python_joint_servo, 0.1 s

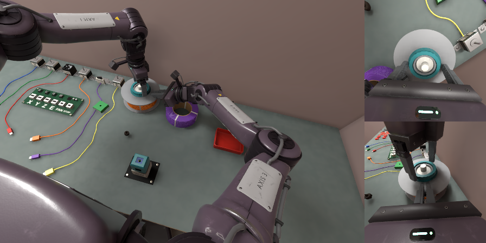R joints 69 31 -90 69 -26 29 -127, 611 21 73, 15 87 -47, 99 -17 1, 5. L joints 96 5 -117 48 -74 22 88, 622 97 86, 0 1 -100, 72 69 1, 92. Torso joints 724. Base. Camera 120 -184 643, 56 8 -83, 25 -96 8
right.servo_j([1.197, 0.541, -1.567, 1.211, -0.451, 0.508, -2.216])
right.gripper.move(0.005)
left.servo_j([1.682, 0.086, -2.041, 0.829, -1.298, 0.381, 1.538])
left.gripper.move(0.092)
torso.move(0.724)
base.move(0.000, 0.000, 0.000)

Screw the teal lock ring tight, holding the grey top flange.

right.servo_j([1.193, 0.527, -1.585, 1.191, -0.465, 0.497, -2.217])
right.gripper.move(0.007)
left.servo_j([1.667, 0.075, -2.024, 0.790, -1.318, 0.377, 1.613])
left.gripper.move(0.060)
